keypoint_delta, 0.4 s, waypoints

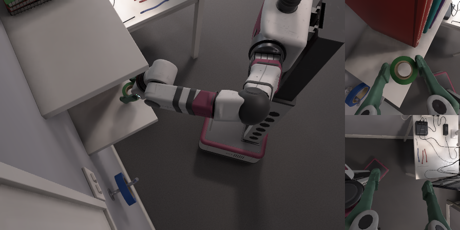R 242 701 1007, -41 91 -3, -21 -6 98, 100. L -147 843 417, -54 82 20, 36 0 93, 60. Camera 2081, -1 93 36, 100 1 0

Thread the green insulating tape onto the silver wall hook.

R501500500 L503499500495500488504500511
